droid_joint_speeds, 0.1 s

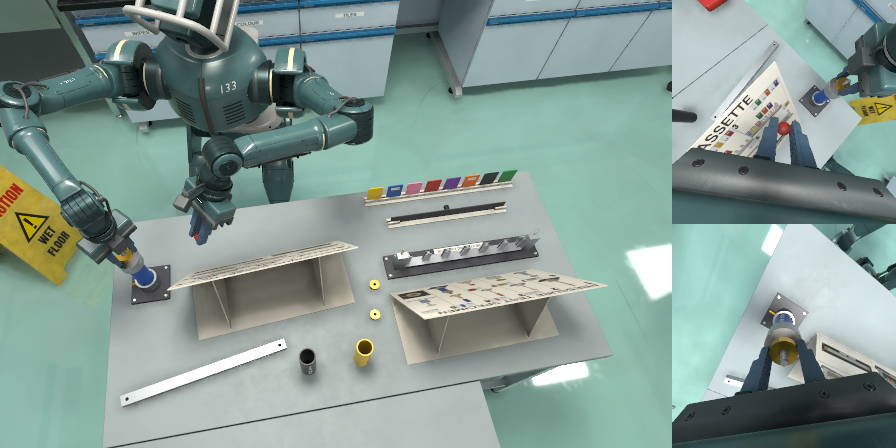R joints 121 25 -120 79 -59 82 168, 526 -148 199, 0 0 -100, -83 55 0, 35. L joints 119 31 -94 90 -73 72 17, 525 53 315, 36 -36 -86, -70 -71 0, 17. Torso joints 281. Base. Camera 953 335 1170, -48 1 -88, -3 100 3

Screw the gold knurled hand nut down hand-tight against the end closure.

[0.00, 0.03, 0.00, 0.02, -0.02, 0.00, -0.05, 0.59, 0.00, 0.00, 0.00, 0.00, 0.00, 0.00, 0.00, 1.00, 0.000, 0.000, 0.000, 0.00]
